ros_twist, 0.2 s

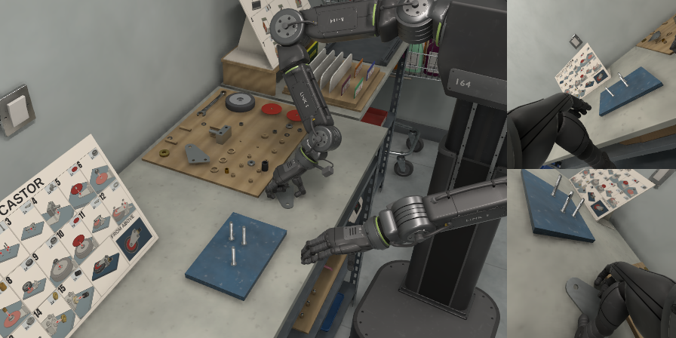R 338 -401 0, 1 -1 -100, 63 -77 1, 34, tips 13 8 92, 12 71 93, 5 37 62, -8 33 55, -18 33 50. L 588 -167 120, 12 -27 -96, -41 87 -29, 81, tips 13 10 103, 18 -89 104, 3 -90 105, -11 -90 102, -24 -88 86. Base. Camera 1316 101 938, -68 -41 -61, -52 85 0

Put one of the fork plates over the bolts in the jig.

right_twist: {linear: {x: 0.000, y: 0.000, z: 0.000}, angular: {x: 0.00, y: 0.00, z: 0.00}}
right_gripper: {position: 0.034}
right_thumb: {thumb_x: 0.005, thumb_y: 0.000, thumb_z: -0.001}
right_index: {index_x: 0.000, index_y: 0.000, index_z: 0.000}
right_middle: {middle_x: 0.000, middle_y: 0.000, middle_z: 0.000}
right_ring: {ring_x: 0.000, ring_y: 0.000, ring_z: 0.000}
right_little: {little_x: 0.000, little_y: 0.000, little_z: 0.000}
left_twist: {linear: {x: -0.002, y: 0.001, z: 0.002}, angular: {x: 0.00, y: 0.00, z: 0.00}}
left_gripper: {position: 0.081}
left_thumb: {thumb_x: 0.000, thumb_y: 0.000, thumb_z: 0.000}
left_index: {index_x: 0.000, index_y: 0.000, index_z: 0.000}
left_middle: {middle_x: 0.000, middle_y: 0.000, middle_z: 0.000}
left_ring: {ring_x: 0.000, ring_y: 0.000, ring_z: 0.000}
left_little: {little_x: 0.000, little_y: 0.000, little_z: 0.000}
cmd_vel: {linear: {x: 0.000, y: 0.000}, angular: {z: 0.00}}
